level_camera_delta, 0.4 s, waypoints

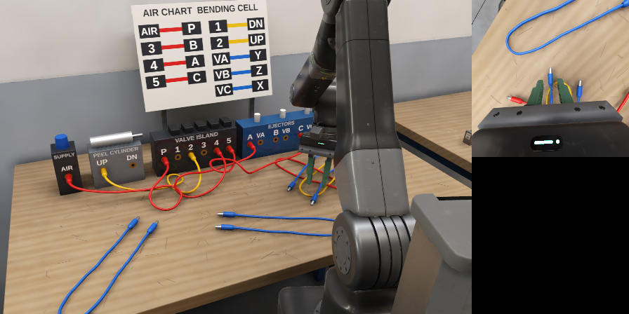R 222 580 943, -8 97 -21, -93 0 37, 28. Base. Camera 642, 1 48 88, 100 -2 0

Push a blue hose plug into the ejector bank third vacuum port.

R499539498510482497500 B501500500
